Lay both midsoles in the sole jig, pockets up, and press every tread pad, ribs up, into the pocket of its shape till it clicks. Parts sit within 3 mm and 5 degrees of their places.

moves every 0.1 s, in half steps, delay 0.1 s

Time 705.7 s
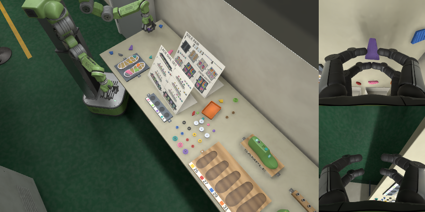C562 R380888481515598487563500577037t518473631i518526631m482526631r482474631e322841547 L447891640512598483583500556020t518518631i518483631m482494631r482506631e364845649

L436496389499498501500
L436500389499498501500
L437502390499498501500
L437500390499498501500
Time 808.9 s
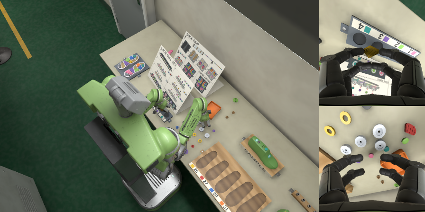C562 R544888424520598503480501598034t518475631i518525631m482525630r482475631e494852360 L474889450510598517413500550029t518522631i518476631m482494630r482506630e407864411

R448516587504448501500
R459520568502458501500
R476522540502474501500
R488524516502488501500
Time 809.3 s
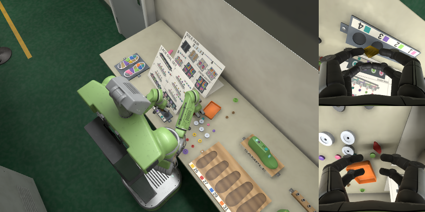C562 R532893445516598511441501581034t518475631i518525631m482525630r482475631e494854369 L474889450510598517413500550029t518522631i518476631m482494630r482506630e407864411

R495520503
R500510500
R501504498
hold
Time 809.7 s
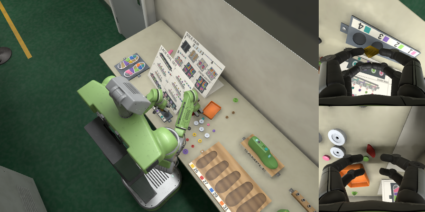C562 R531896446516598512438500579034t518475631i518525631m482525630r482475631e494855369 L474889450510598517413500550029t518522631i518476631m482494630r482506630e407864411

hold
hold
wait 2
R501498496
hold
